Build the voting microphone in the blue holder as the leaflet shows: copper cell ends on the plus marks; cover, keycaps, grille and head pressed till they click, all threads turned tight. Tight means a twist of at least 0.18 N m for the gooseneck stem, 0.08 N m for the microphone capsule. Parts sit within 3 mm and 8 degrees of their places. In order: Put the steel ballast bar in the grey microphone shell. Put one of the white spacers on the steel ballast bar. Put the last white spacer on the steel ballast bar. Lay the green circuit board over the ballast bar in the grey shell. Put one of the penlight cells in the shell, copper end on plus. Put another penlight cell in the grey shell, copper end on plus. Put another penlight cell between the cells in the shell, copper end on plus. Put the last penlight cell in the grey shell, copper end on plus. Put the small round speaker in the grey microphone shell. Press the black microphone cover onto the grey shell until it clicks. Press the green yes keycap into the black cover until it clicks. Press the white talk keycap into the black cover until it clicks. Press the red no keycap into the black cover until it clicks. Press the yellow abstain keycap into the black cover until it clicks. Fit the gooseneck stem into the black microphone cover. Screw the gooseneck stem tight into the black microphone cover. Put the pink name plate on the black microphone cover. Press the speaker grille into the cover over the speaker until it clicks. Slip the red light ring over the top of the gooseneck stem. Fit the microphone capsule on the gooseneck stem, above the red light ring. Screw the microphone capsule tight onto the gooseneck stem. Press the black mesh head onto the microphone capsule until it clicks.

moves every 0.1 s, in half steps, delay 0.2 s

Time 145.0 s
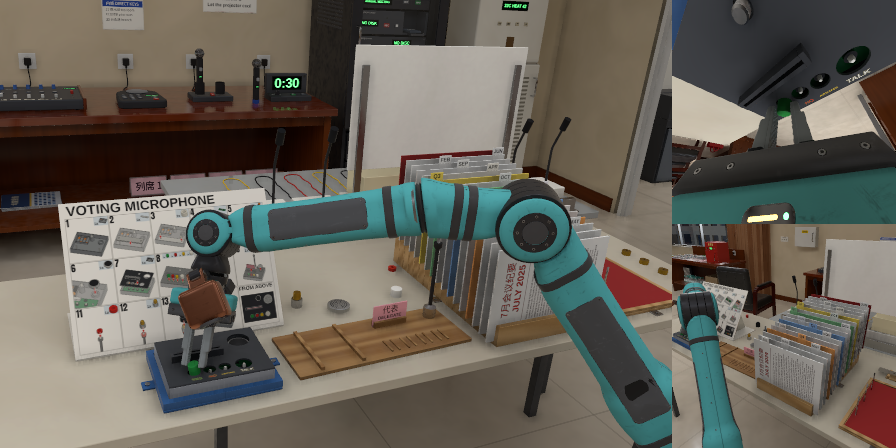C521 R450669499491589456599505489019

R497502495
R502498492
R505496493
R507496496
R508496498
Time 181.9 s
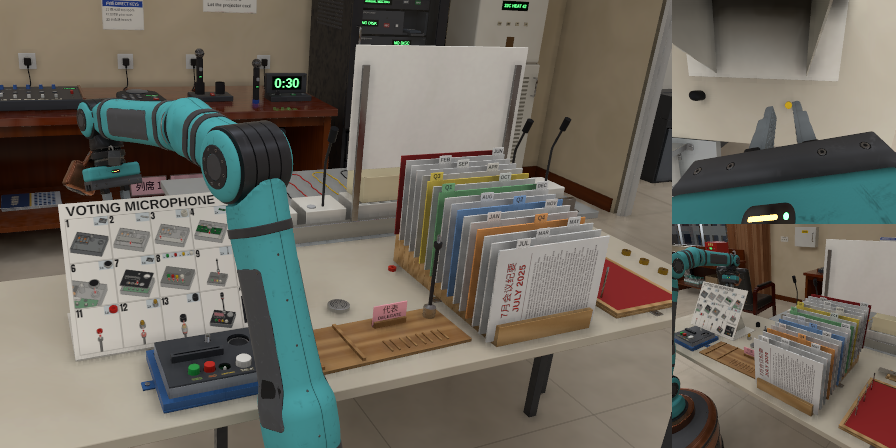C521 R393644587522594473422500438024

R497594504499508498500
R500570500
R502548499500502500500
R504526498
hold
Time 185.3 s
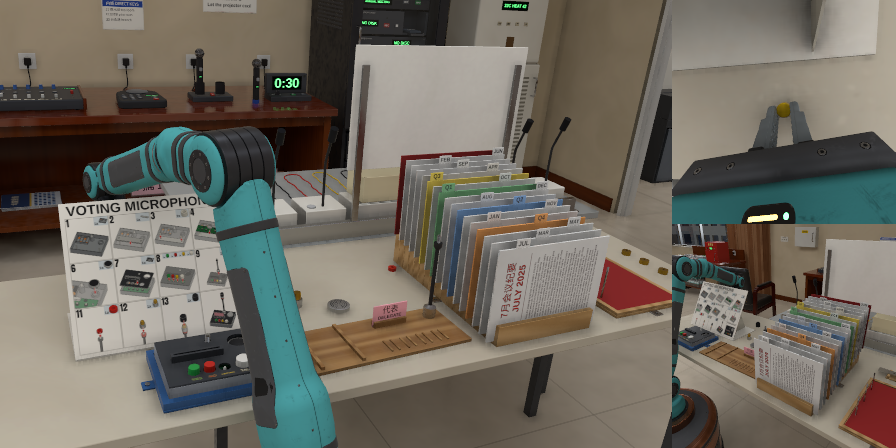C521 R392675590521593469417500444018

R513364495500476500500
R523354492500468500500
R533354489500462500500
R546356484500458500500
R559360479499454498500
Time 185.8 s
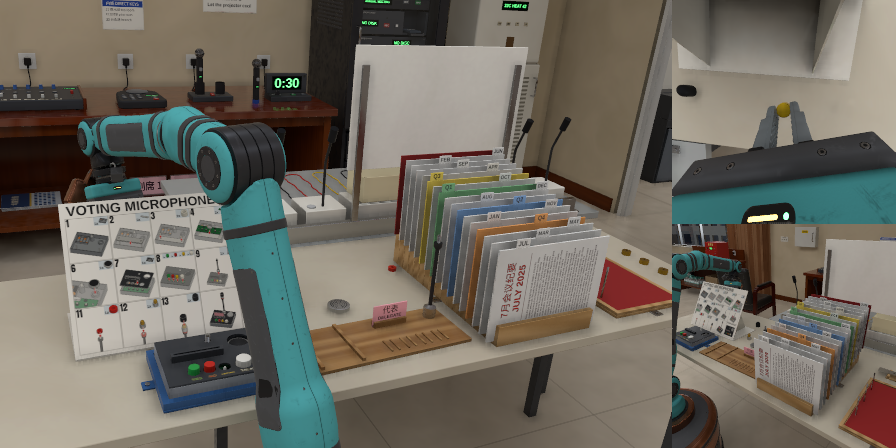C521 R395647589525593473427500431018

R573368471499452498500
R586378466499450498500
R599392457500450500500
R607406450500452500500
R615422439502454499500
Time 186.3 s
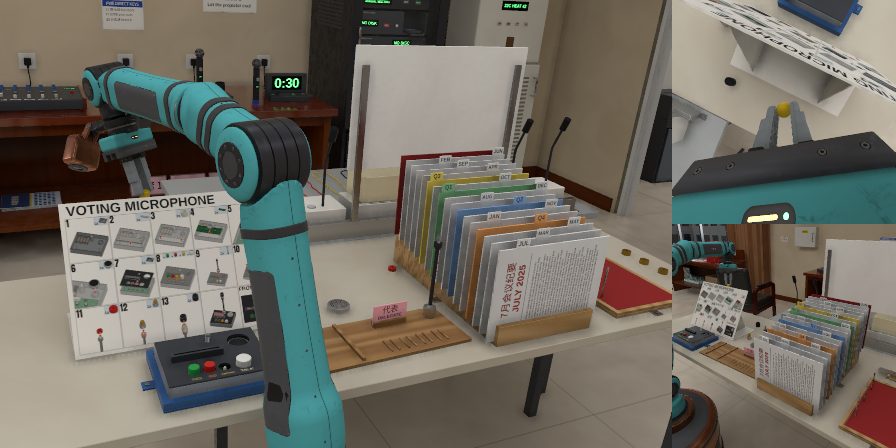C521 R410617583534593484458500409018

R617438431501456497500
R617454418499458498500
R611468407499462498500
R601482394500470500500
R591494384500476500500
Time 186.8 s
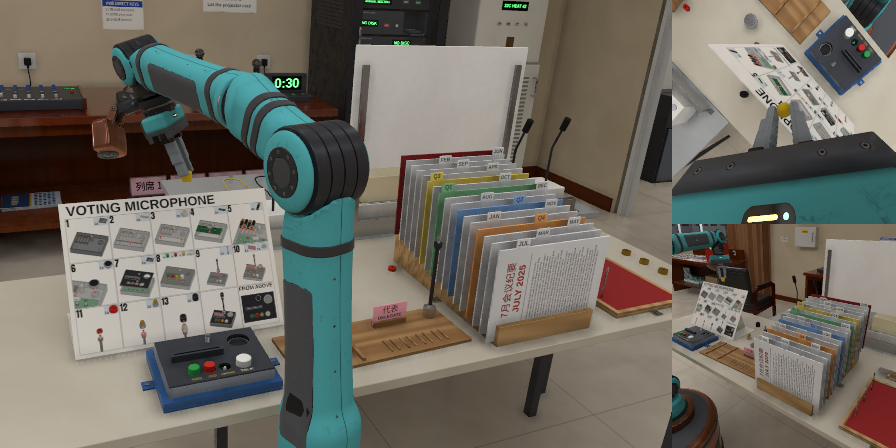C521 R436602568537593497493500400018

R577510375
R566522368
R552538366
R543554367
R534572374
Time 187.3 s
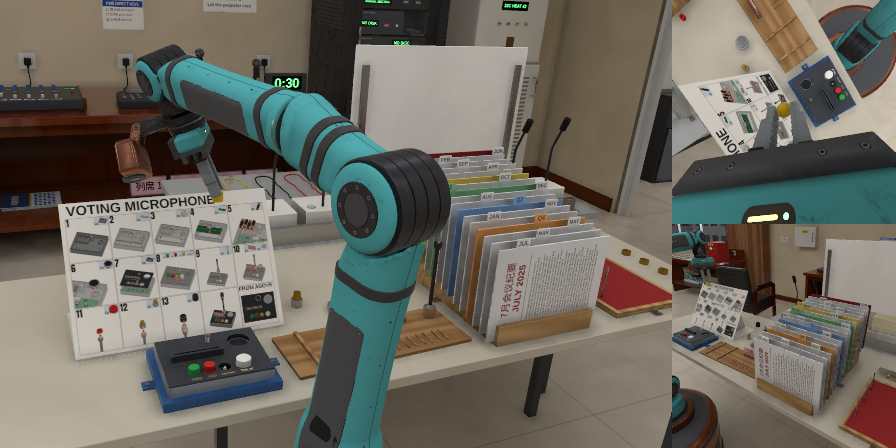C521 R454604541538592503507500400018

R528588384
R520606400
R515620414
R508630432
R505636447499500503500
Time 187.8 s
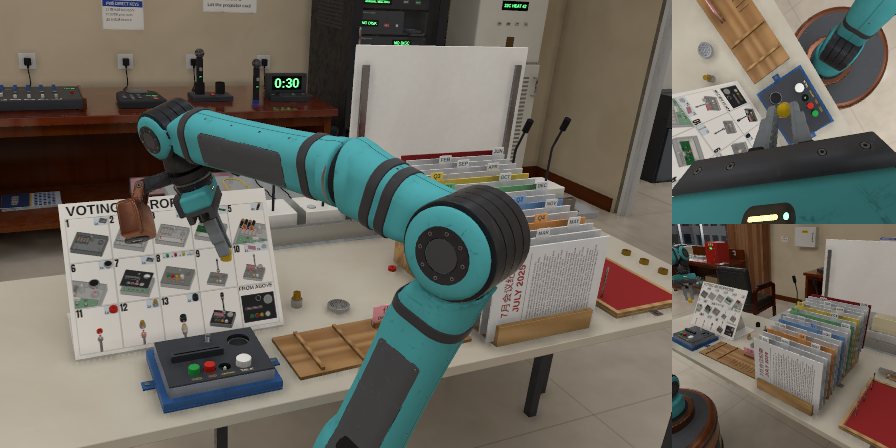C521 R462624514538592503507500400018

R503638464
R503632476
R501612486
R500590491
R500564496
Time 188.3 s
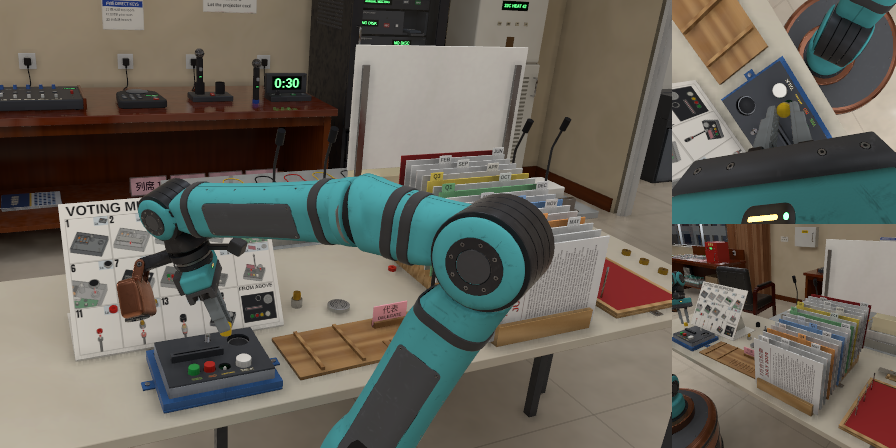C521 R463654505538593502506500400018

R501542497
R499520498
R499506498
hold
hold
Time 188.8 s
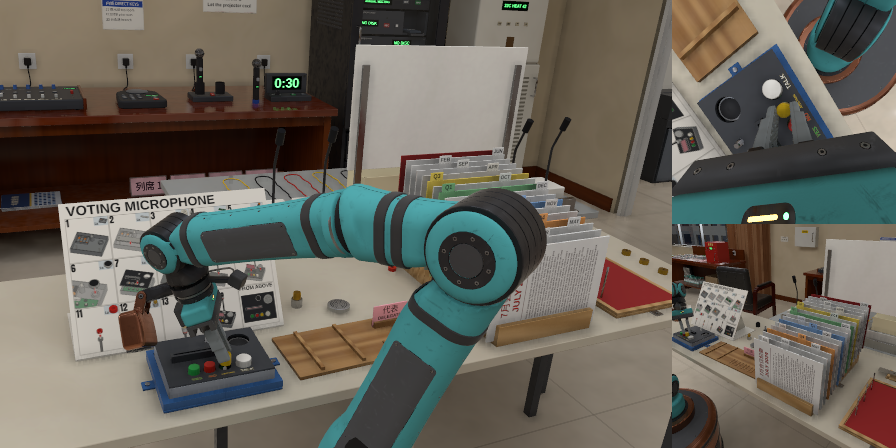C521 R463666504537593502506500400018

hold
hold
hold
R499500498
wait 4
R500498500
hold
hold
hold
R499500498
R499504498
R499508498
R500510500
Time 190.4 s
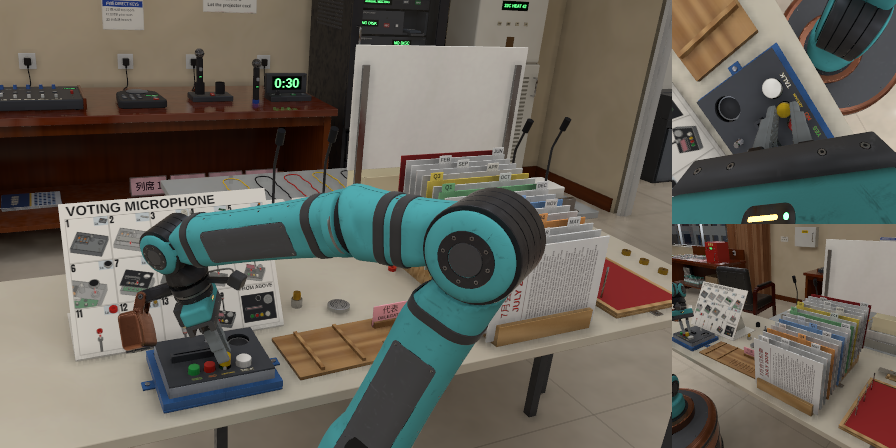C521 R463667504537593502506500400018

R500510500
R500510500
R499510498
R499510498
R499508498
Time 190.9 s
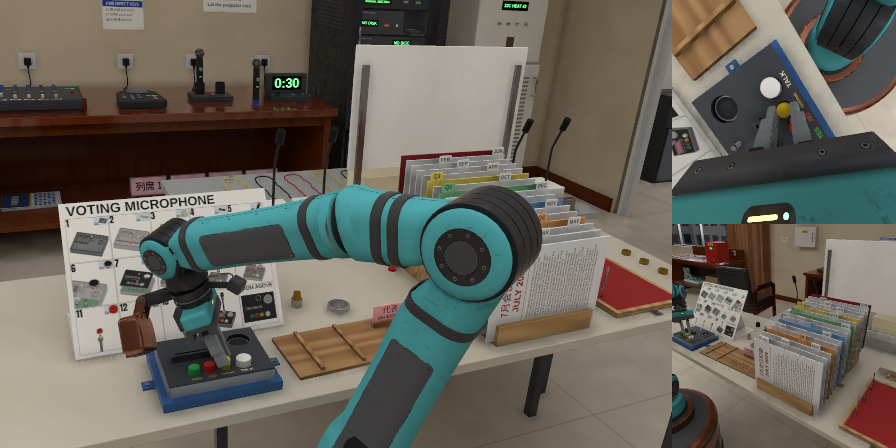C521 R463669504537593502506500400018

R499510498
R499512498
hold
R500508500
R500506500
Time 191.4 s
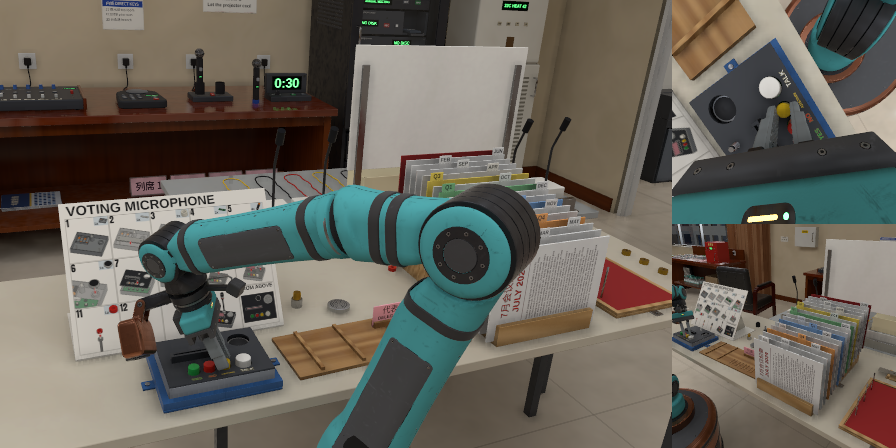C521 R463670504538593503506500400018

R500502500
R500498500
hold
hold
R499498498500500500510
R499498498502500499507
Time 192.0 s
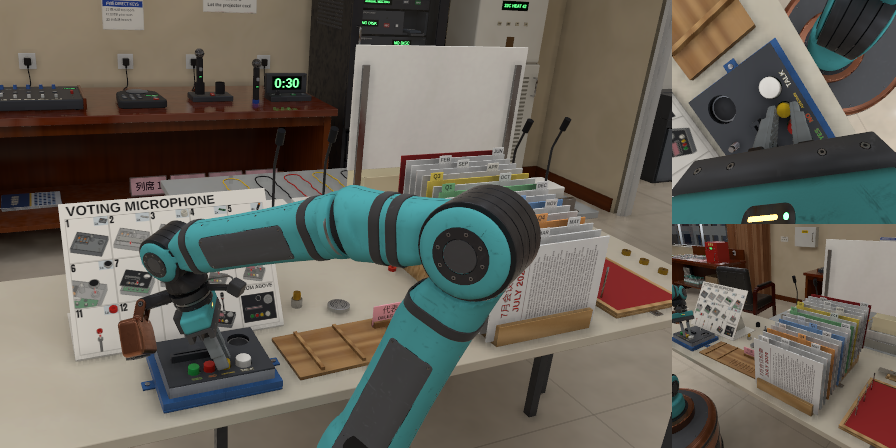C521 R463670504537593502506500400018

hold
hold
R502494499
R502482499
R502464499
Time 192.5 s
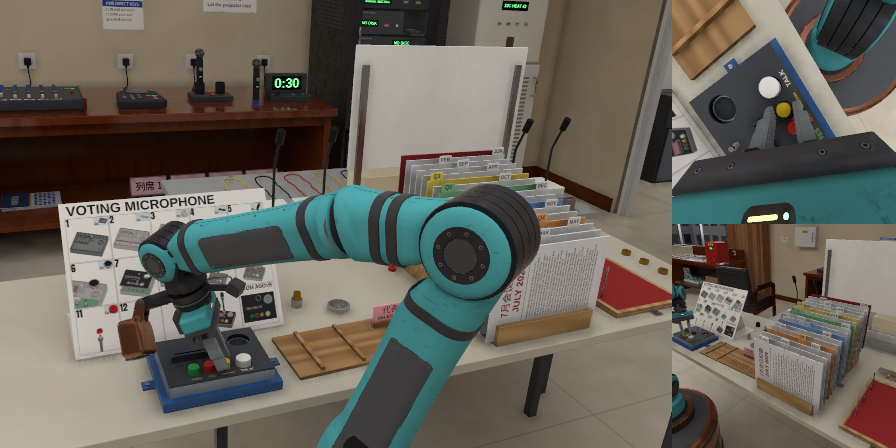C521 R463670504538593503506500400025

R503438501499500503500
R510416506
R526394518498500505500
R544386530499500507500
R562392541500500509500
